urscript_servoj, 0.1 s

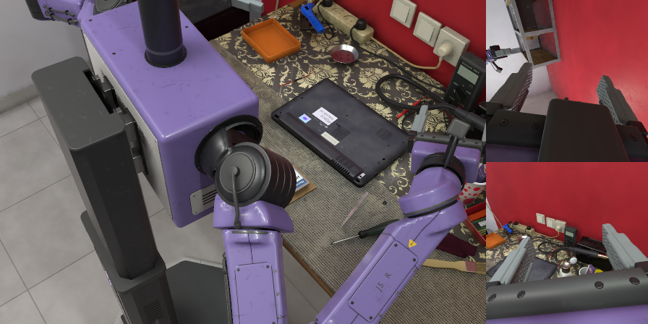R joints 129 132 67 143 105 41 -54, 420 -314 449, 83 55 -9, 56 -80 22, 94. L joints 121 120 57 140 -22 -40 103, 407 235 394, 56 -82 -7, 80 52 30, 94. Torso joints 785. Base. Camera -196 -655 1096, 32 54 -78, 85 -52 -1
servoj([2.2541, 2.2981, 1.1763, 2.5037, 1.8298, 0.7097, -0.9435]) # right
rq_move(0) # right
servoj([2.1056, 2.1000, 0.9969, 2.4403, -0.3865, -0.7048, 1.7902]) # left
rq_move(0) # left
set_torso([0.785])
set_base([0.000, 0.000, 0.0000])

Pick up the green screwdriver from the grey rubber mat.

servoj([2.2554, 2.3031, 1.1772, 2.5028, 1.8336, 0.7157, -0.9513]) # right
servoj([2.1053, 2.0980, 0.9963, 2.4429, -0.3889, -0.6995, 1.7900]) # left
set_base([0.023, -0.001, -0.1039])
